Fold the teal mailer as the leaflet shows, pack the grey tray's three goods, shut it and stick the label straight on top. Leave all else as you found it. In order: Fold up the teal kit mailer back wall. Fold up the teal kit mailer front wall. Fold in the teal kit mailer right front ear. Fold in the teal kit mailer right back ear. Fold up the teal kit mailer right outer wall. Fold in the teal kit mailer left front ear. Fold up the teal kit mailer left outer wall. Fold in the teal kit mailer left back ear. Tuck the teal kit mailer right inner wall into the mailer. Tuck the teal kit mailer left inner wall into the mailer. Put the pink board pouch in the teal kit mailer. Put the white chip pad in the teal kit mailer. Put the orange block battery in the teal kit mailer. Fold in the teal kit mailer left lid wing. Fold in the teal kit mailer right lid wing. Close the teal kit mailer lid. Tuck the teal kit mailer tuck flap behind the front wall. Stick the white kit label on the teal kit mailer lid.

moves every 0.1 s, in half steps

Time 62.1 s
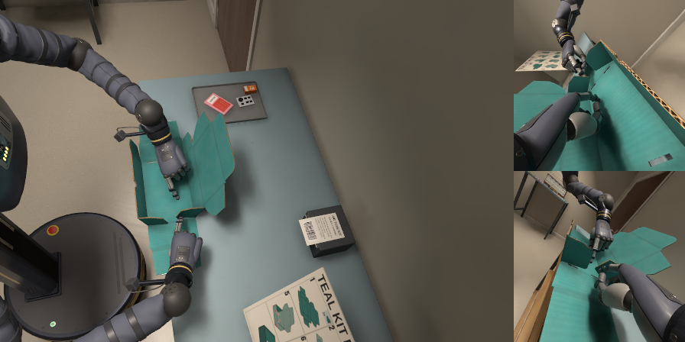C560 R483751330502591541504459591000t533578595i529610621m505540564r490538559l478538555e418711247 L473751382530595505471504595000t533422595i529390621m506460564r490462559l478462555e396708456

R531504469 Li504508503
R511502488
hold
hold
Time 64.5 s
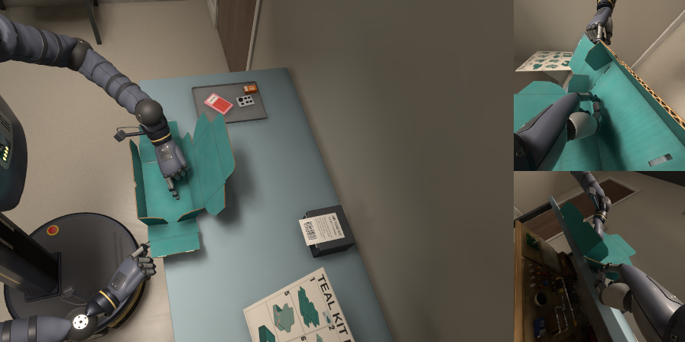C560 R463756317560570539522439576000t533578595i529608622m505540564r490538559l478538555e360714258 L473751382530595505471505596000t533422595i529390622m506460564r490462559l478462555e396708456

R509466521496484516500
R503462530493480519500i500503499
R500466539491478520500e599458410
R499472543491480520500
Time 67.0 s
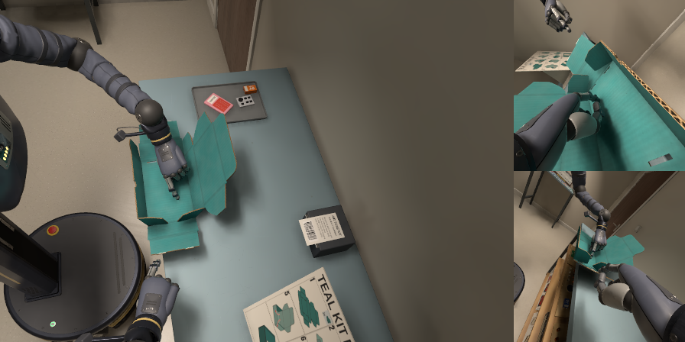C560 R473727294509596527507472596000t533578595i529610622m505540564r490538559l478538555e403675219 L473751382530595505471505596000t533422595i529390621m506460564r490462559l478462555e396708456

Rt497472524i496498502m500500523r500495511l500498503 Li504508503
Rt491444531i494497502m499526552r499509546l501498527
Rt485423520i494496502m499559554r496540561l498521550
Rt486443507m499557534r498567546l491558545
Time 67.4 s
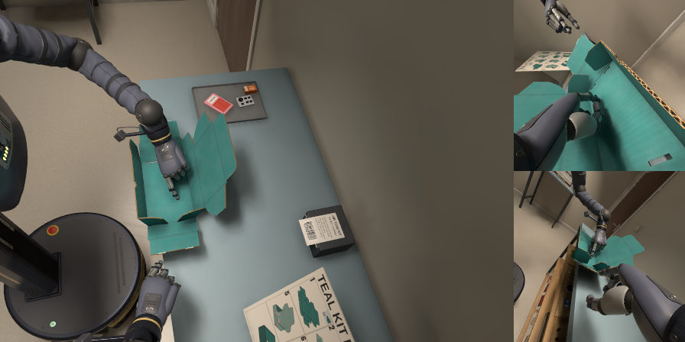C560 R473727294509596527507472596046t525525627i523607624m505564617r489545606l479536585e403675219 L473751382530595505471505596000t533422595i529390622m506460564r490462559l478462555e396708456

Rt490464496m500535508l493566519
Rt496485496m500518499l498540499
Rm500510499r500514498l500517494
Rl500507496
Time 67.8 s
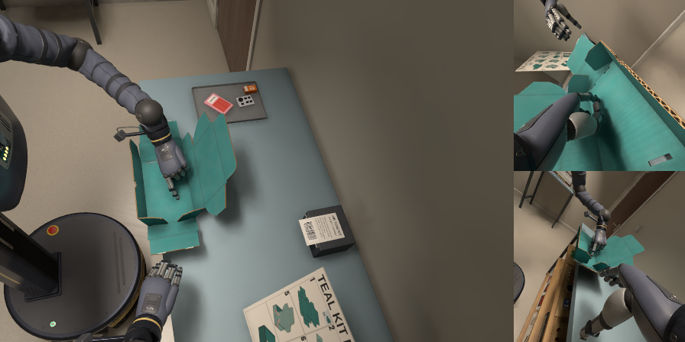C560 R473727294509596527507472596096t515489623i521606624m504605625r488601623l472600605e403675219 L473751382530595505471505596000t533422595i529390622m506460564r490462559l478462555e396708456

Li504508502
hold
Le500512485
Le488530468
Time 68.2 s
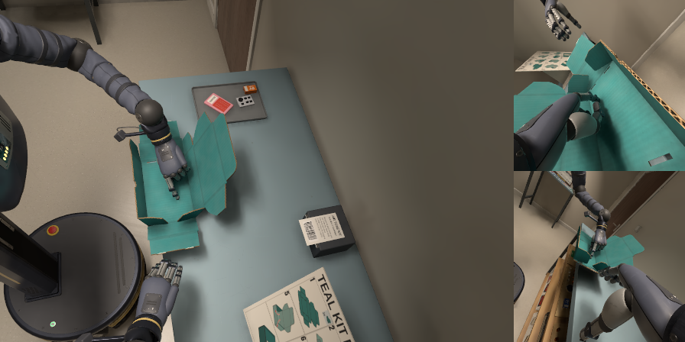C560 R473727294509596527507472596096t515488623i521606624m504606625r488606622l472602604e403675219 L473751382530595505471505596000t533422595i529390621m506460564r490462559l478462555e395709456

Le477544453
Le475550444
Le475548438
Le476544434
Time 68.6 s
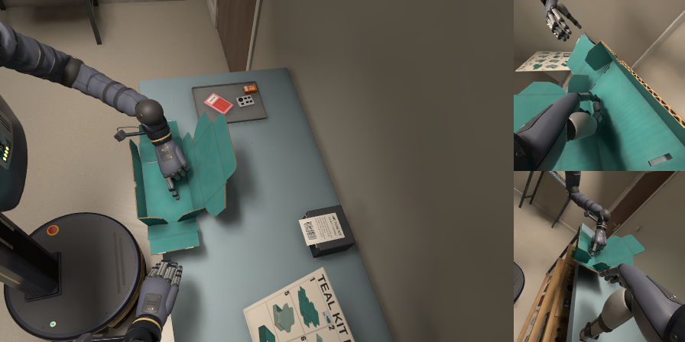C560 R473727294509596527507472596096t515488623i521606624m504606625r488606622l472602604e403675219 L473751382530595504471505596000t533422595i529390621m506460564r490462559l478462555e389718446

Le479540431
Le484532442
hold
hold
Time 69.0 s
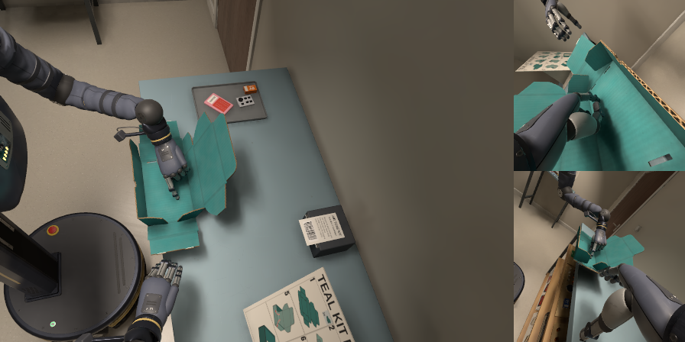C560 R473727294509596527507472596096t515488623i521606624m504606625r488606622l472602604e403675219 L473751382530595504471505596000t533422595i529390621m506460564r490462559l478462555e385724436

hold
R495490536501510513500t500512501i500489501m500493500r500494500l500494503 L491492504
R488480571502520525500t500517501i500484501m500487500r500488500l500489505e547452493 L485464509507498506500
R485476585503522530500t500516501i500486500m500487500r500489500l500489505 L477442527498492508500i501505501
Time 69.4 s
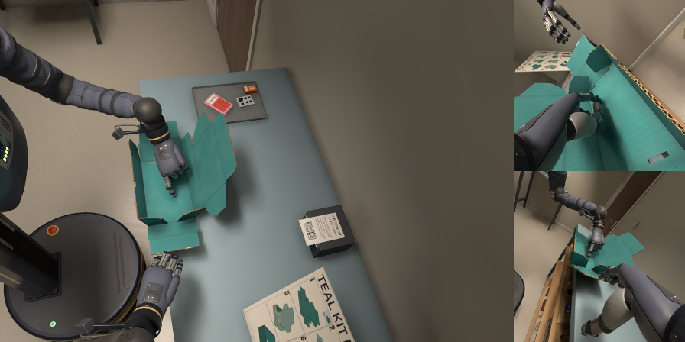C560 R472725301502596527516473595084t515499624i521595625m504599625r488600622l472595607e408671218 L471748383528596506470502595000t533422595i532397623m506460564r490462559l478462555e386724436

R482478580503524528500t500513500i500488500m500487500r500489500l500488502e548472504 L466432545487488511500i497495499
R480476579503524528500t500514500i500487500m500488500r500489500l500488500e530528514 L457430555481484512500i497493498
R478476585503524528500t500513500i500487500m500488500r500489500l500490499e529562524 L453430556476482512500i497494498
R482476586503524530500t500511500i500488500m500488500r500489500l500490500 L448456567482482508500e434492533
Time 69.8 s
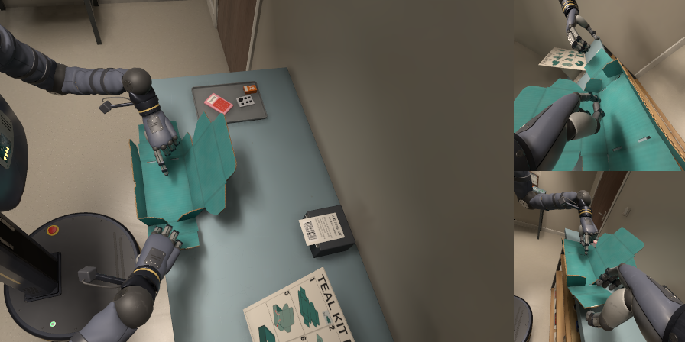C560 R467720319486595529538477590050t515516624i521578625m504583625r488585622l473579609e417673221 L463733393520598496459513591000t533422595i529391622m506460564r490462559l478462555e380722444

R483478584505526530500t500509500i500490500m500488500r500488500l500494500 L442490582487482501500e400488534
R480490571508526527500t500503500i500496500m500489500r500488500l500495500 L437508591489482495500e380482533
R475506558511528523500t500502500i500497500m500495500r500495500 L435512593489482493500e378476525
R474514547512528519500t500499500i500501500m499500500r500495500 L434512588491482494500e379472513
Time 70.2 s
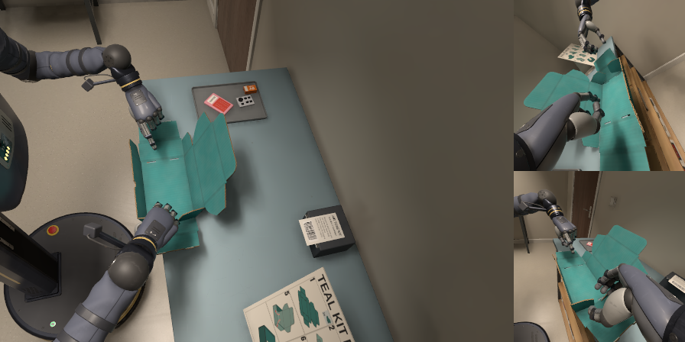C560 R462718335474589538558483579032t515523624i521570625m504569625r488572622l472572609e422686228 L450732412524597489448522583000t533422595i529391621m506460564r490462559l478462555e356718451

R475518543512528518500t500506499i500496500m500500499l500499500 L432516580491482496500e384472495
R476518544512528518500t500501500i500499500m500499500r500498500 L425532545491482496500
R475518547513528520500t500506499i500497499m500498500r500499500 L417548502491482494500
R474518547513528520500t500499500i500501500m500500501 L412556471493484494500
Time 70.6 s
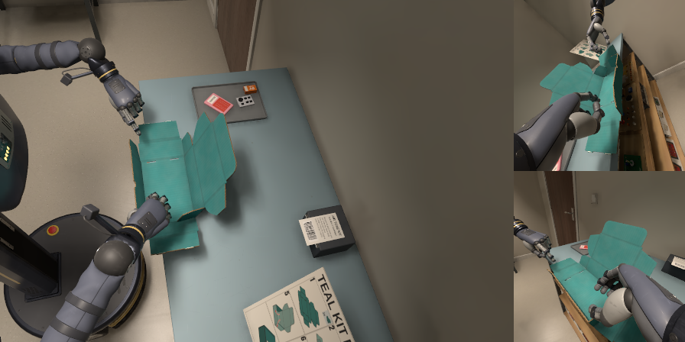C560 R457721345471581552576486564028t515526624i521568625m504569625r488569622l472571609e417698233 L434738421530594486439531573000t533422595i528391621m506460564r490462559l478462555e330713443

R474518545512528519500t500504499i500498500m500499500 L416556458495486495500
R476518544512528519500t501511497i500494499m500498499 L444538469497492497500e435482432
R476520545512528519500t500498501i500501500m500499500
R475524549512526518500 L500502500
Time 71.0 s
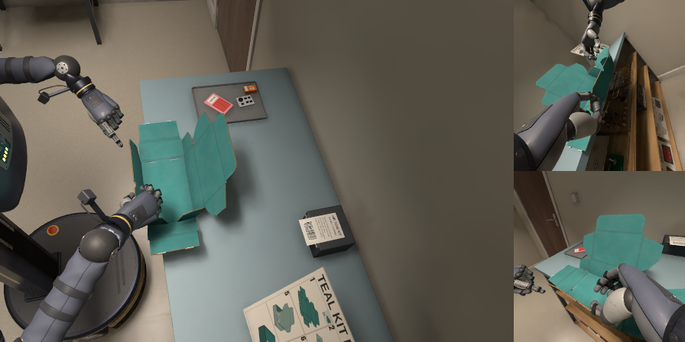C560 R451725356472571565589493546019t516533622i521564624m504568625r488569622l472571609e406713244 L422746415534593485435534568000t533422595i528390621m506460564r490462559l478462555e315709430

R476530554510526517500t499493502 L502502500500500500500
R479544548507520514500
R485556542504510507500
R490560532501504502500
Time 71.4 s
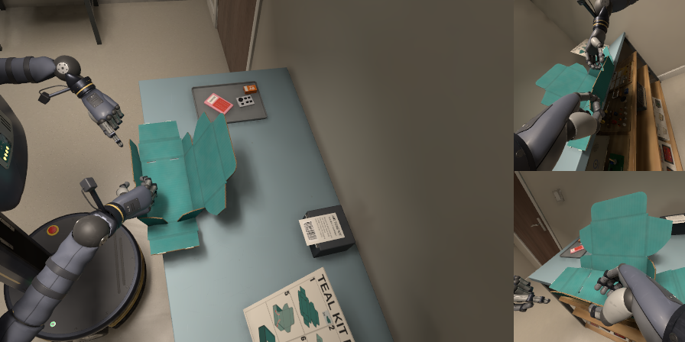C560 R447733367475564572595500532028t515526624i521568625m504568625r488569622l472571609e393723258 L422746415534593485435534568000t533422595i528390621m506460564r490462559l478462555e315709429

R496554524 L502500500
R498536514
hold
hold
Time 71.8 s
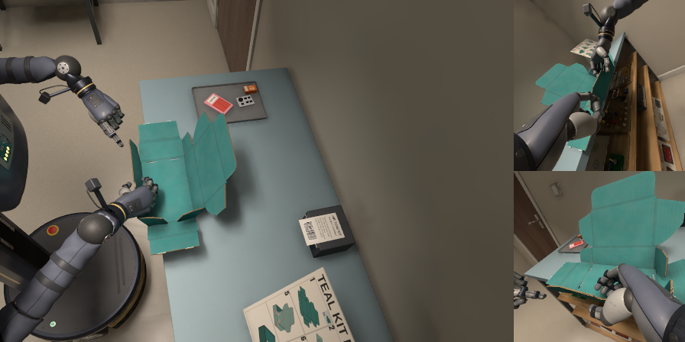C560 R446741370475564573595500532028t515526624i521568625m504568625r488569622l472571609e391724261 L422746415534593485435534568000t533422595i528390621m506460564r490462559l478462555e315709430

hold
hold
R500500500
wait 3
Rt500506500i500496500m500495500r500494500l500495500
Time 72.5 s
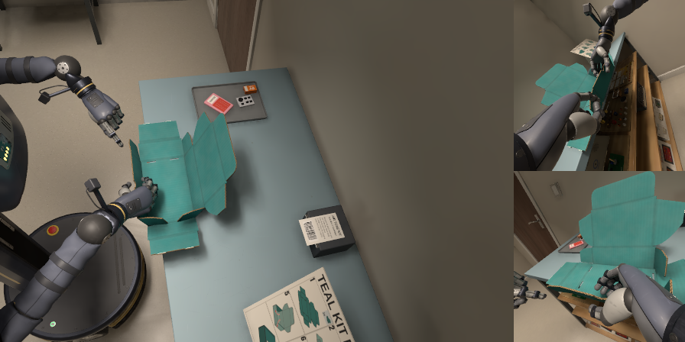C560 R446741370476564573595500532028t515526624i521568625m504568625r488569622l472571609e391724261 L422746415534593485435534568000t533422595i528390621m506460564r490462559l478462555e315709430

hold
Rt500506500i500496500m500495500r500494500l500495500
Rt500505500i500496500m500495500r500494500l500495500
Rt500504500i500496500m500495500r500494500l500495500
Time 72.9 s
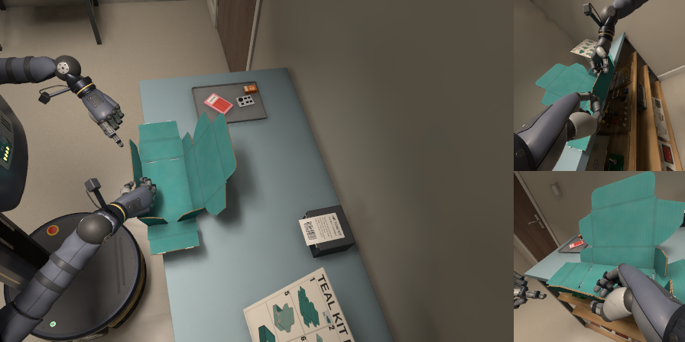C560 R446741370476564573595500532014t515533625i521563625m504561625r488560622l472563609e391724261 L422746415534593485435534568000t533422595i528390621m506460564r490462559l478462555e315709430

Rt500504500i500496500m500495500r500494500l500495500
Rt500505500i500496500m500495500r500499499l500495500
Rt500505500i500496500m500495500l501495500
R498500500t500500499i500496500m500495500l501495500
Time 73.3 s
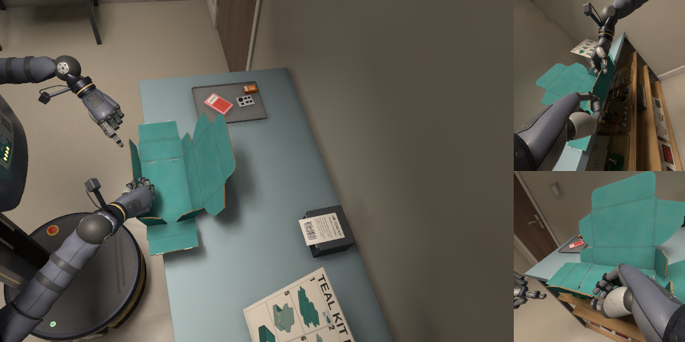C560 R446741370476564573595500532005t515537625i521558625m504556626r488558621l472557609e391724261 L422746415534593485435534568000t533422595i528390621m506460564r490462559l478462555e315709430

Rt500499499i500496500m500499499l500495500
Ri500496500m500500499
Ri500495500l500499500
Rt500503499i500497500m500499500l501499500
